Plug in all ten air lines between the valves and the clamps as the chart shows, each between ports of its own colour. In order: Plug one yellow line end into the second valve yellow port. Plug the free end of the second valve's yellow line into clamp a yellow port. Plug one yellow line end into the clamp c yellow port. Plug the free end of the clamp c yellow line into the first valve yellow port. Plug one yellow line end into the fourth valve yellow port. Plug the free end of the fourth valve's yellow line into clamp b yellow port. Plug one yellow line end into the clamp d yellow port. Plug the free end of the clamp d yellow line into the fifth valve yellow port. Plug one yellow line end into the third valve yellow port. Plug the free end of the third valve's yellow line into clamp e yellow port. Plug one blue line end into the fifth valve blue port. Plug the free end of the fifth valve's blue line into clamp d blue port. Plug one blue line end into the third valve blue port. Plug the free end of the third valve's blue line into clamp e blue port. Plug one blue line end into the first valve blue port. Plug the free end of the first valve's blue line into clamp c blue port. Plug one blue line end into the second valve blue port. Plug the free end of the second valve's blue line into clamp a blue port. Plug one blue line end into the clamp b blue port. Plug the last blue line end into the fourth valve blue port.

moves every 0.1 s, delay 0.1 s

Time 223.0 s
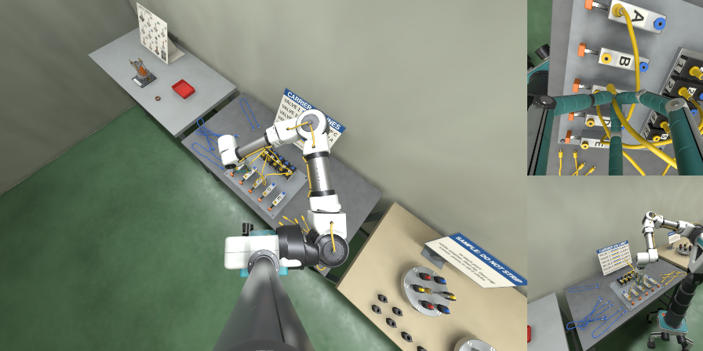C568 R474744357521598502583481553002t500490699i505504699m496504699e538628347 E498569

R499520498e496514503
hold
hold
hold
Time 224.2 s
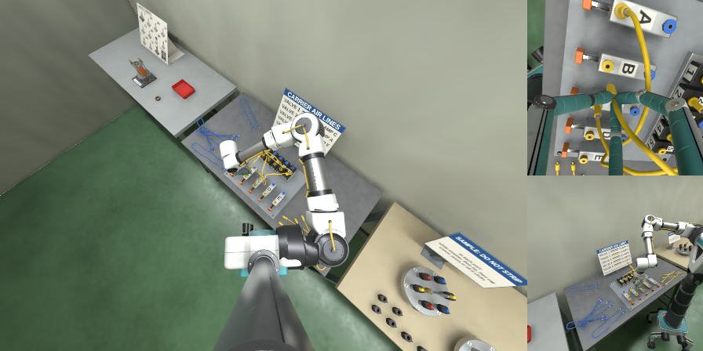C568 R473752358521598503583480553002t500490699i505504699m496504699e535632348 E498569

R487515503503499499500
R490513502
R495511501
R498510499
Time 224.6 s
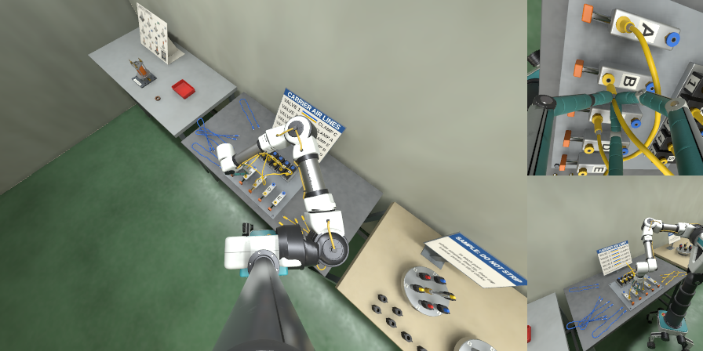C568 R470757359522597506582478553002t500490699i505504699m496504699e531636348 E498569

R499509499
R499508499
R499506499
R500505499
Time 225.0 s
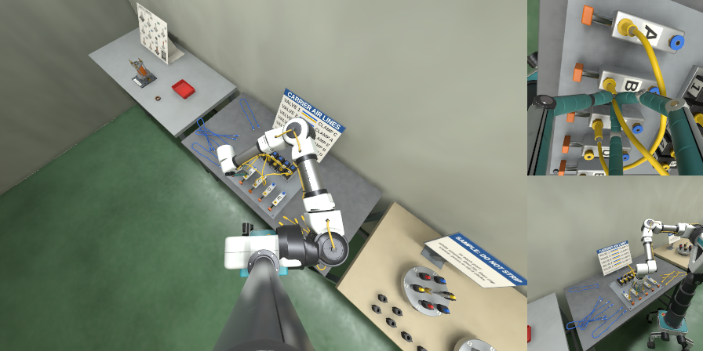C568 R470760359522597506582478553002t500490699i505504699m496504699e530638348 E498569

R500504499
hold
hold
R500505498
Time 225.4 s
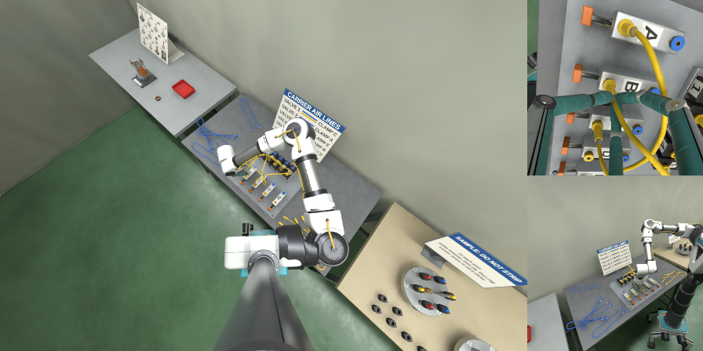C568 R470760359521597506582478553002t500490699i505504699m496504699e530638348 E498569

R500506497
R500507497
R500507497
hold
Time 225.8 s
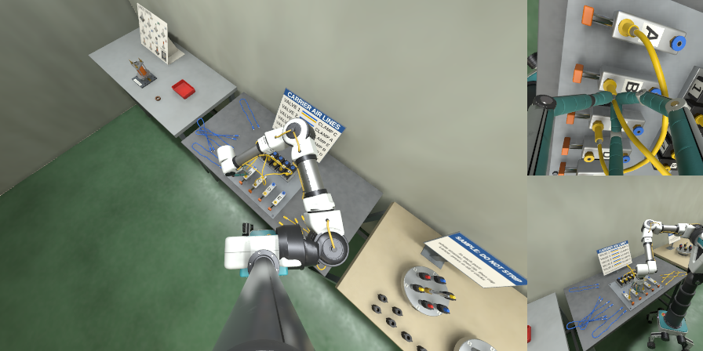C568 R470760359521597507582478553002t500490699i505504699m496504699e530638349 E498569

hold
hold
R501508498
R501509498
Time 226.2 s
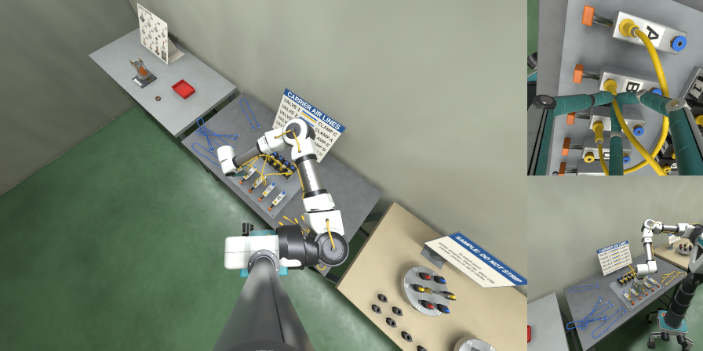C568 R469760359521597507582478553002t500490699i505504699m496504699e530638349 E498569

R501510498
R501508498
hold
hold
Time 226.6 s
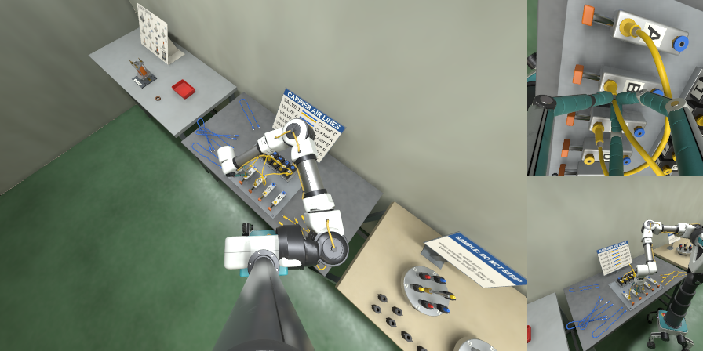C568 R470762360521597507582478553002t500490698i505504699m496504699e530639349 E498569

hold
R501503498
R500500499
R500497499
R499494500
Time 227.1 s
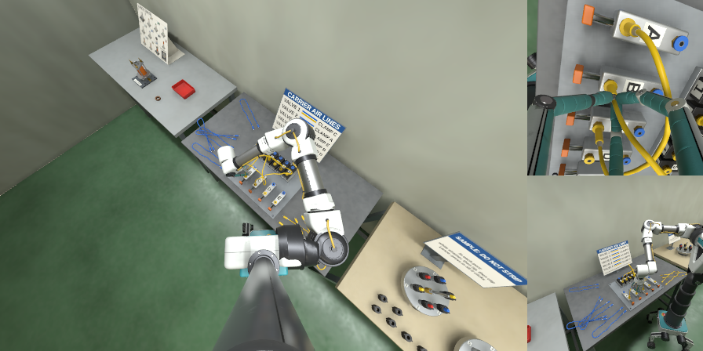C568 R470761359521597506582479553002t500490699i505504699m496504699e530639348 E498569

hold
R499495499
hold
hold
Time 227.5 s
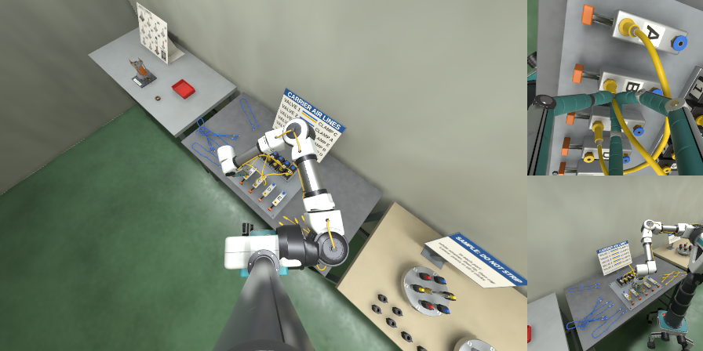C568 R470761359522597506582479553002t500489699i505503699m496503699e531639348 E498569

Rt500495499i504503499m496503499
hold
Rm496503499
Rt500492501i506504500m494503500
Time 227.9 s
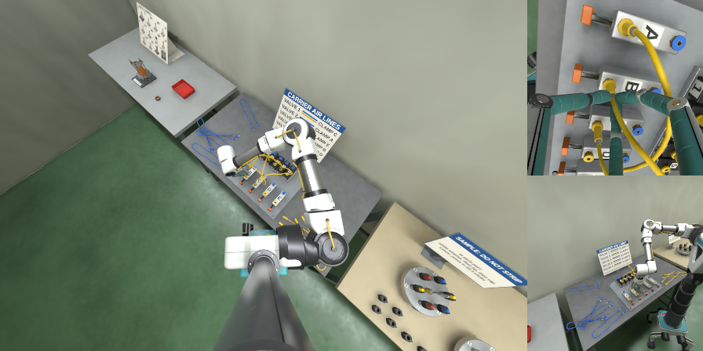C568 R470760359522597506582478553009t500485698i508505698m494506698e531638348 E498569

Rt500490502i507504501m493503501
Rt500490502i508504501m492503501
Rt500491501m494502501
Rt500492500
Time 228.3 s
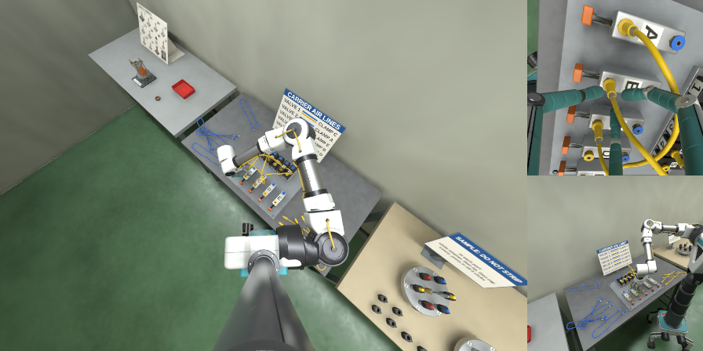C568 R470760359522597506582478553026t500475700i515509699m486509699e531638348 E498569

Rt500492500i501501500
Rt500492500
Rt500492500
Rt500492500
